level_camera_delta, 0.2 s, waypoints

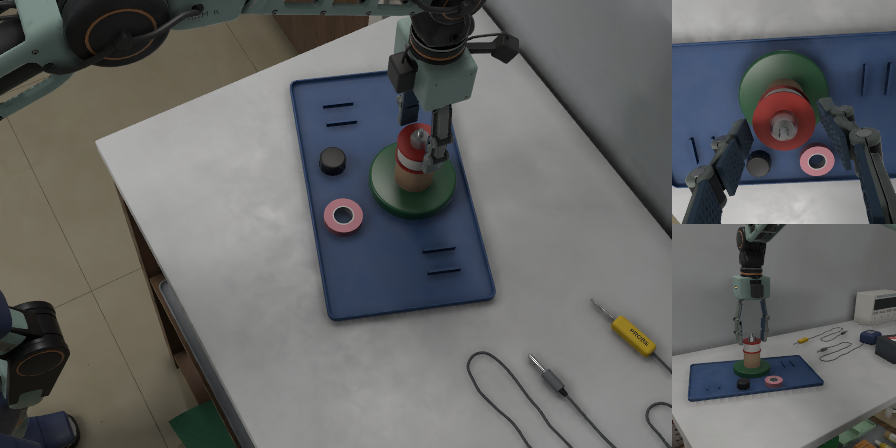R 139 1024 701, 1 100 0, 36 0 -93, 66. Camera 1143, 3 87 49, 100 -3 0

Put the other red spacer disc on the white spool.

R500500500500500500510
